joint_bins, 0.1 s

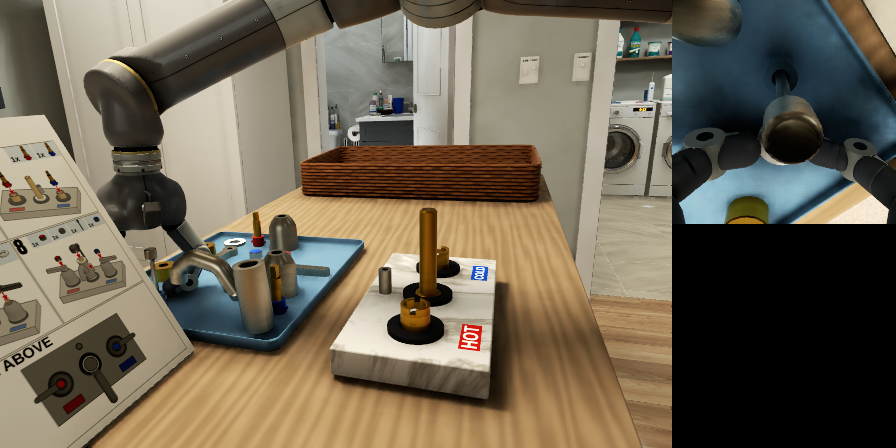R joints 4 74 33 43 -53 78 -56, 834 109 850, 4 5 -100, 61 79 6, 31, tips 0 -29 158, 30 121 160, 0 25 160, -30 122 160. Torso joints 777. Base. Camera 327 537 1117, 43 -86 -28, -90 -43 -5

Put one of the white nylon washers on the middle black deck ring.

128 128 128 128 128 128 128 26 128 128 128 128 125 130 128 128 128 128 125 130 128 128 128 128
